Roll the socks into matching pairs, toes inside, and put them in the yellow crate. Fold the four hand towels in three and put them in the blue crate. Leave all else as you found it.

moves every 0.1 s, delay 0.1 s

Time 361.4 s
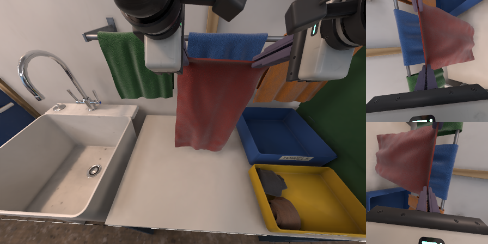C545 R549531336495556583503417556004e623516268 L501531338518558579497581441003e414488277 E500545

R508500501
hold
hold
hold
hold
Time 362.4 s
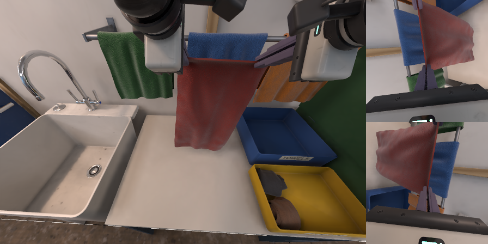C545 R551531336497556583502417556004e623516268 L501531338518558579497581441003e414488277 E500545

hold
hold
hold
R505500500500502499490
hold
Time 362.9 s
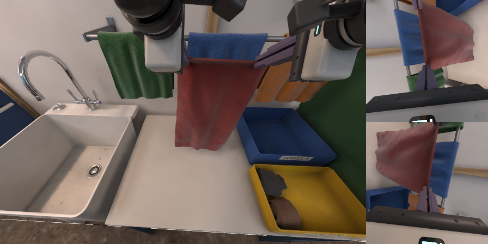C545 R551531336497556583502417556004e623516268 L501531338518558579497581441003e414488277 E500545

hold
R504500501
R502500501
R500500501
R499500501
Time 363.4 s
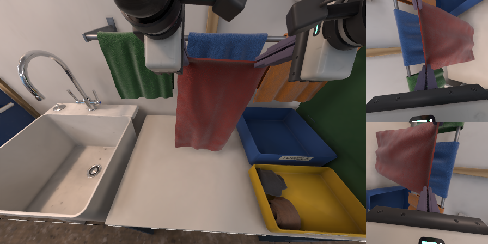C545 R550531336497556583502417556003e623516268 L501531338518558579497581441003e414488277 E500545

R498500501
hold
hold
R501500500
hold
L498499500
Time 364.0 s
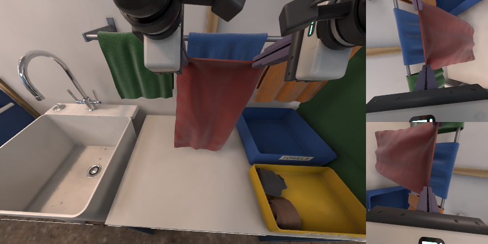C545 R549531337498556583503417556003e622515269 L501531338518558579497581441003e414488277 E500545

hold
hold
hold
hold
hold
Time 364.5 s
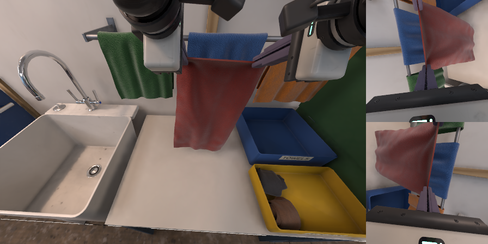C545 R549532337498556583503417556003e622515269 L501530338518558579497581441003e414488277 E500545

hold
hold
hold
hold
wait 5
R494499506 L492500507501499501500
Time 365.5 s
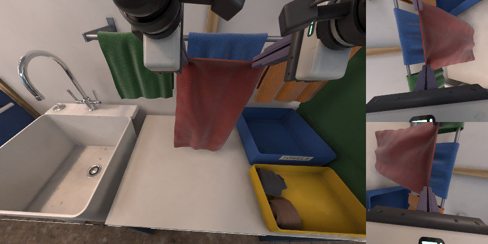C545 R549532337498556583503417556003e622515269 L501530338518558579497581441003e414488277 E500545

R487499512 L485500513
R483499514 L482500516501499501500e489504497
R483499514 L482500516502498501500
R484498514500501499500 L484499515502498501500
R484498514 L484499515502498501500
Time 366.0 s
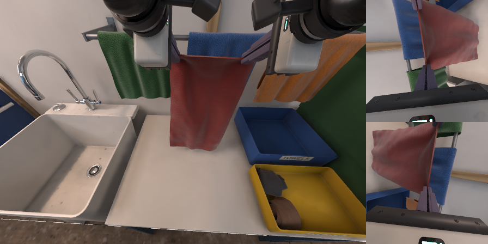C545 R542531342499556583503417556003e615513276 L494530344515557581497582442003e410490276 E500545

R483498514501501500500e483492512 L483499516
R484501512500501500500 L485501513501499501500
R488512503497500500500 L489512503497499501500
R493524493493500500500 L492524494494499500500
R494529489491500501500 L494529489492500501500
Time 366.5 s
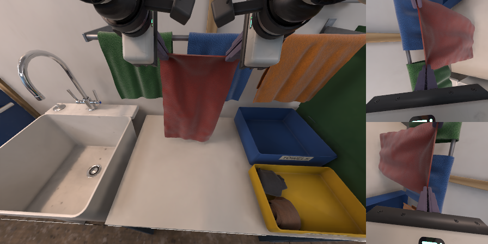C545 R534531348500557582503418557003e607510283 L486531350513557581497582443003e405493277 E500545

R494530488490500501500 L494529488491500501500e496505501
R496530483489500500500 L496530483489500501500e497504501
R498530478488500500500 L498530478488500501500e498504502
R499529476488500501500 L499530476488500501500
R499530476487500501500 L499530475487500500500
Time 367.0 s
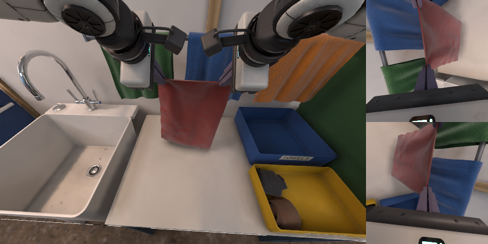C545 R531549339500572569503431572003e605514285 L483549342512572569497569428003e403496278 E500545

R499530476487500501500 L499529475487500500500
R499529476488500501500e501506501 L498529476488500501500
R499527475488500500500 L498527476488500501500
R499524475488500500500 L499524475488500501500
R498522475488500501500 L499522475488500501500
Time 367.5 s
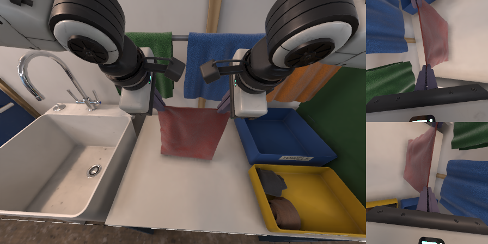C545 R531565326499586551504449586003e606518287 L483565328511586551496551414003e402501280 E500545

R499522475488500501500 L498522474488500501500e500504503
R499523475488500500500 L498522474488500501500e500505503
R498522475488500500500 L499522475488500500500e500507504
R498522475488500501500 L499523475488500500500
R499522475489500501500 L498522475488500501500
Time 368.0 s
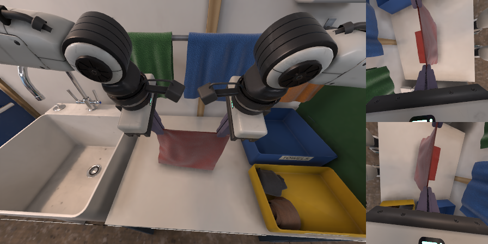C545 R530577313498594533505467594003e606523288 L482577315510594533496533406003e402504282 E500545

R499523474490500500500 L498522474489500501500
R498523472490500500500 L499523473490500500500
R498523472490500501500 L498523472491500500500
R499523472490500501500 L498523472491500501500
R499523472490500501500e501510501 L499523472491500501500e502509505
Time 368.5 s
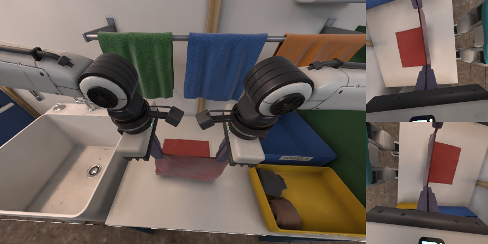C545 R529591297497599512505488599003e606530289 L482591299510599512496512401003e402510285 E500545

R499521475491500500500 L499521474491500500500e502508504
R499512485495500500500 L499512484494500500500
R499504495
R500500499
hold
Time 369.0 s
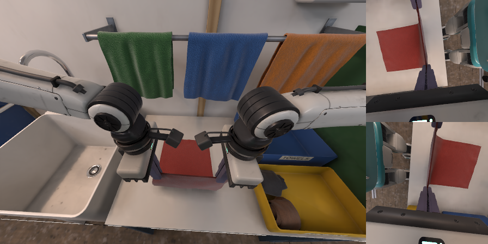C545 R529599287496600501505499600003e606534289 L481599288509600500496501400003e402513287 E500545

hold
hold
L500500500
R500500500499500500500 L500500500499500500500
hold
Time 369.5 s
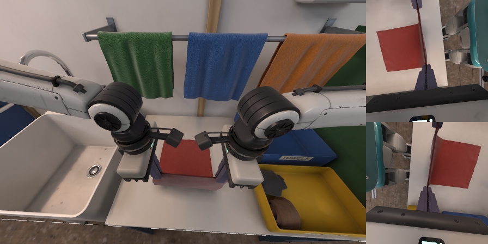C545 R529599287496600501505499600003e606534289 L481599289509600500496501400003e402513287 E500545

hold
hold
hold
hold
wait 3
R499511502496499500500 L498512502496500501500
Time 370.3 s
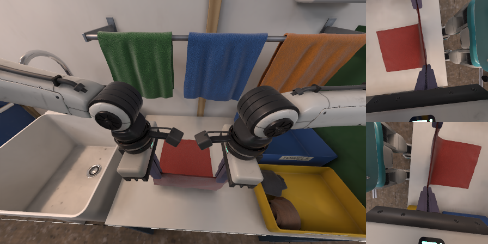C545 R529599287496600500505500600003e606534289 L481599289509600500496500400003e402513287 E500545

R497523504492499499500 L496523503492500503500
R496527505491500499500 L495526504491500503500
R495526506491500500500 L495526506491500502500
R495528510491500500500 L496529510491500501500
R496532516491500500500 L496532516491500501500e506521508
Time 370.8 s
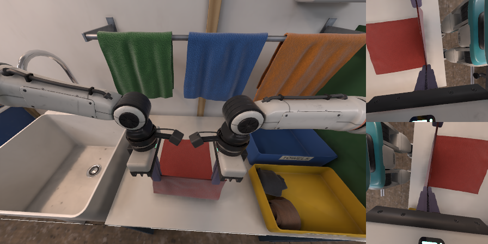C545 R527610289497599487504513599003e604541291 L479610291505599486496487401003e404522291 E500545

R496534519492500501500 L495533519492500501500
R496532519492501501500 L495532519492500501500
R497528519493500501500 L497529519493500500500
R498525521494500501500 L498525521494500500500
R499523521494500500500 L499523521494500500500
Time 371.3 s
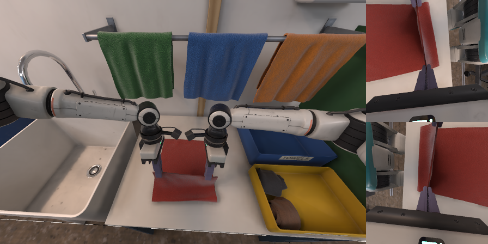C545 R525628298497595470504530595003e597552294 L477627300504595470496470405003e409535296 E500545

R499522520494500500500 L499522520494500500500
R499518517496500500500 L500518517495500500500
R500513514497500501500 L501514514497500501500
R501511513497500501500 L501511512497500501500
R501511511497500500500 L501510511497500500500
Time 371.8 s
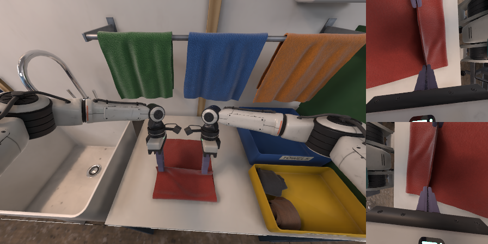C545 R524638308496592460504540592003e589559296 L477638310504591460496460408003e418546299 E500545

R500507506 L500507507e507503501
R500502502
hold
hold
R500499502500501500519 L499499502500500500519
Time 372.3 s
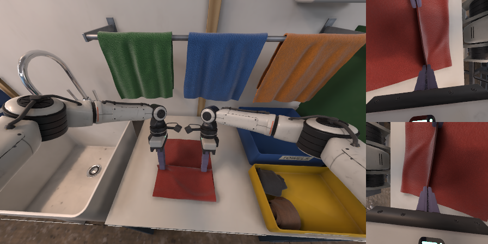C545 R524642312496591458504542591003e585561297 L477641314504590458496458409003e421548300 E500545

R500498503 L500499503
R500498503 L500499503
R500498503e498495502 L500498503
R500491507 L501491508
R501483513501499500500 L501483514501500500500
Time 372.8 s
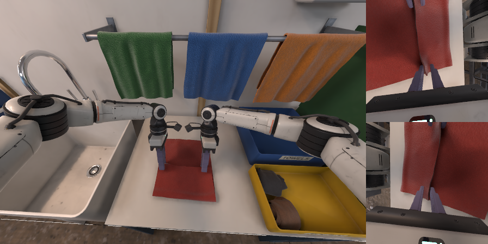C545 R524641313496591458505542591022e585560297 L477641315504590458496458409022e422548300 E500545

R503475522507499500500 L502475521507500500500
R503472526512500499500 L503472525512500500500
R502481517 L503480517509500500500
R501494505502500500500
hold
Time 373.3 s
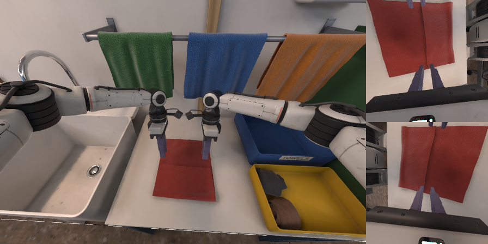C545 R525630323497595469504531595022e586552299 L478629325504595468496469405022e421540300 E500545

hold
hold
hold
hold
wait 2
R503501515506500499524 L501500516506500501524e506494502
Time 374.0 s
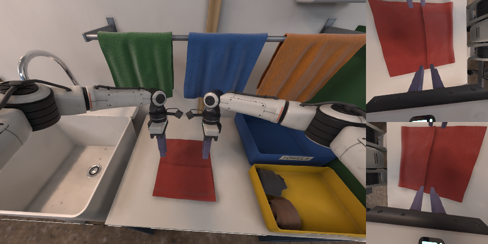C545 R526629323497595469504531595022e586552298 L478629325504595469496469405022e421540300 E500545

R507501531512500498500 L502500532512501502500e510492503
R508499536514500498500 L503500537513501502500e511492502
R507501535513500498500 L503502536513501502500e511495502
R505509530511500499500 L503508530511500501500
R503516525509500500500 L503516524509500500500
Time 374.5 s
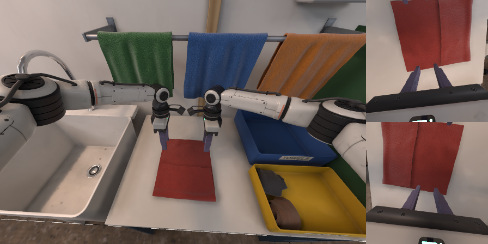C545 R529630338499599487505513599046e586550299 L479629340500599487495487401046e426537301 E500545

R502520522507500500500 L502520522508500500500
R501519520506500500500 L502519520507500500500
R501511512504500500500 L501512512
hold
hold
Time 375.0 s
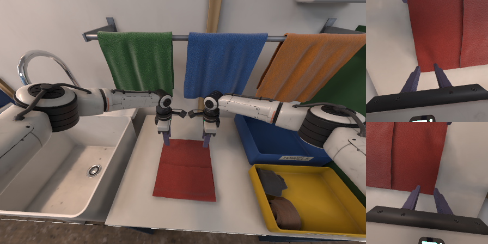C545 R529638348500600499505501600046e583553299 L480638351500600499496499400046e431543302 E500545

R500500500
R500502501 L500502500
R500510501 L500510501
R500518500e496505500 L500518500
R500515500 L500515500
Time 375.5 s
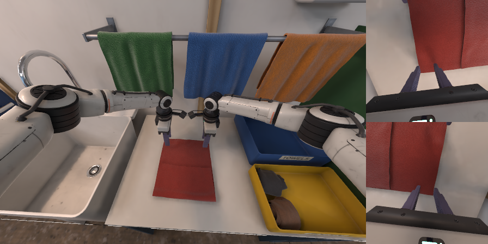C545 R530640349500600500505500600046e583555299 L480640351500600500496500400046e431544302 E500545

R499507500 L500508501
R499505500501500500500 L500504501
R500504500 L500504500
R500502500
R500502500
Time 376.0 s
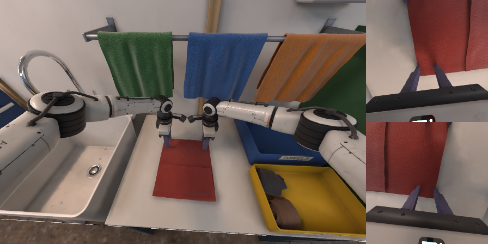C545 R529645349500600501505499600046e582556299 L480645351500600500496500400046e432547302 E500545

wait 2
R500502499500500500497 L500502499500500500497
L500502498
R500502498 L500501498
L500501498500500500497
R500502498499500500497 L500502497
R500502497 L499502497500500500497
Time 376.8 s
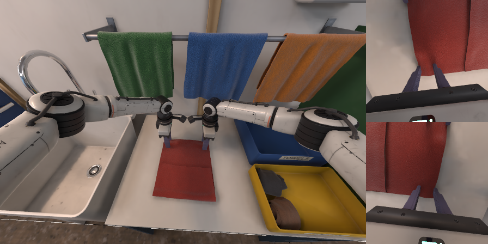C545 R529645349500600501505499600043e582556299 L480645351500600500495500400040e432547302 E500545

R500502497500500500497
R500502497 L499501498499500500497
R500502497500500500497 L499501497
L499502498500500500497
R501502497499500500497 L500501498
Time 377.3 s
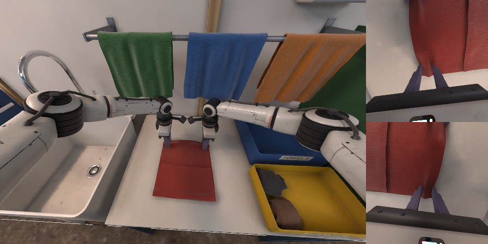C545 R529645348500600501505499600033e583556299 L480645350500600500495500400034e431547302 E500545

L500501498500500500497
R500502497500500500497
R500502497 L500501498499500500497
R500502497499500500497
R501502497 L499502498500500500497
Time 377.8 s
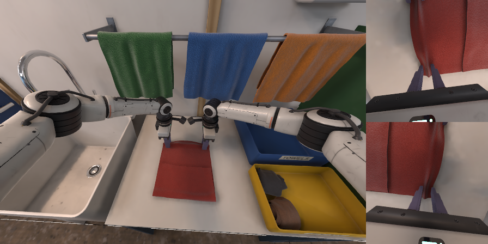C545 R529645347500600501505499600027e584556299 L480645349500600500495500400025e430547301 E500545

R501502497499500500497
L500501498500500500497
R500502498500500500497 L500501498
R500502497 L500502498500500500497
R500502497500500500497 L499501498
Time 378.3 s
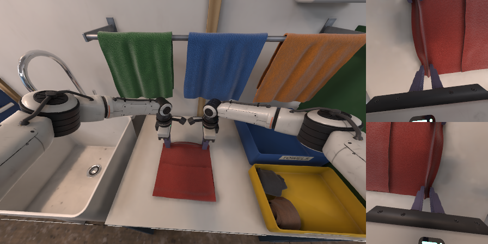C545 R529645346499600501504499600018e584556299 L480645348500600500495500400019e429546301 E500545

R501502497 L499501498500500500497
R501502497499500500497 L500502498
L500501498499500500497
R500502497499500499497
L499502498500500500497
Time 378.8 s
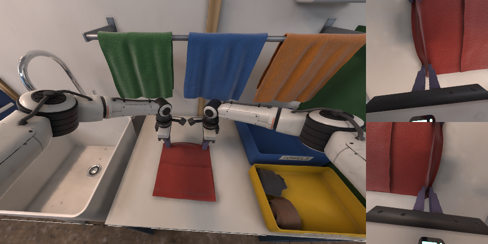C545 R529645345499600501504499600012e585556298 L480645347500600500495500400010e429546301 E500545

R500502498500500500497 Le501496501
L500501499500500501497
hold
hold
hold
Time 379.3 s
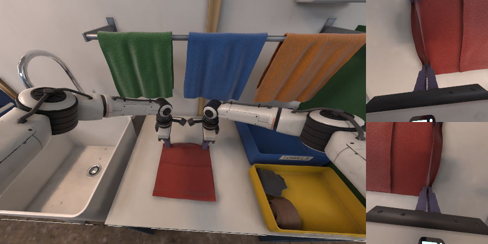C545 R529645345500600501504499600005e585556298 L480645347500600501495501400004e429545301 E500545

hold
L499502500499499500507
hold
L500501500500500500500
hold
hold
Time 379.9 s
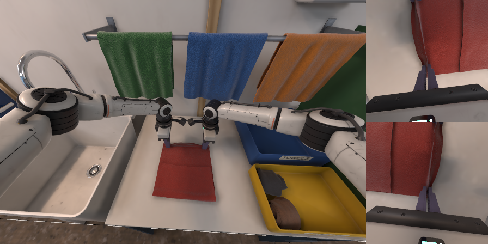C545 R529645345500600501505499600005e585556298 L480645347500600500496500400005e429545302 E500545

hold
R500494497 L499494498
R500487495 L499486496
R500482495 L500482496
R500481494 L500481495
R500479490501500500500 L500479490501500500500
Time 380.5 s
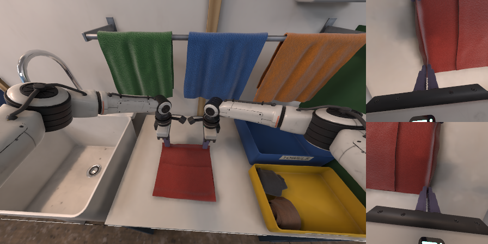C545 R529640343500600501504499600005e587553298 L479640345500600500496500400005e427542301 E500545

R500477485502500500500 L499476484502500500500
R499475482503500499500 L499475482503500500500
R499476481503500499500e512484496 L499476481503500500500e486476494
R499480476503500500500e514485495 L498481477503500500500
R499485471503500500500 L498485471504500499500
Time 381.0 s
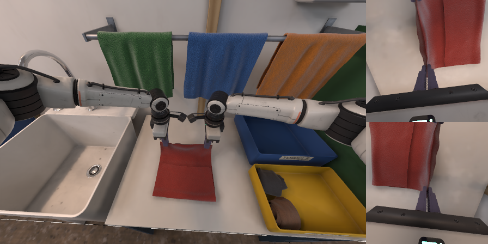C545 R529628336500600505504495600005e594546296 L479628338500600505496505400005e419531299 E500545

R498488469504500500500 L498487469504500500500
R498489469504500500500 L498488469504500500500
R499497469503500499500 L499497470504500500500
R498506470503500499500 L499506470504500500500
R498511470504500500500 L498510470503500500500e499498499
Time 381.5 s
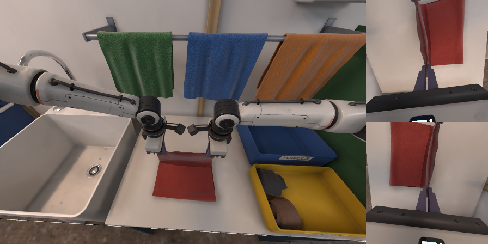C545 R528621318500599514505486599005e601543293 L478621320501599514496514401005e411523295 E500545

R498512471504500500500 L498511471503500500500
R499514475503500500500 L499514474504500500500
R499517479503500499500 L499518478503500500500
R499519480503500499500 L499519481503500500500
R498519481503500500500 L499519482503500500500
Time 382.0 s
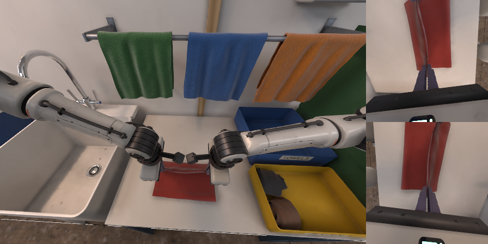C545 R528628303501598521505479598005e601549292 L478628305501598521496521402005e412525296 E500545

R499517486503500500500 L500517485502500499500
R500515491e497509500 L499515490502500500500
R499515492501500500500e496506501 L499515492
R499514493e497508500 L500514493501500500500
R500508495 L500508496
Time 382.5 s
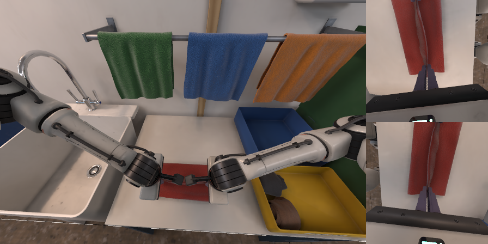C545 R527638296501597526505474597005e598555293 L477638298501597525496525403005e415533298 E500545

hold
R500500500
hold
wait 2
R500498490494500500540 L499498491493500500540
R499496482488500501540 L499496482488500501540
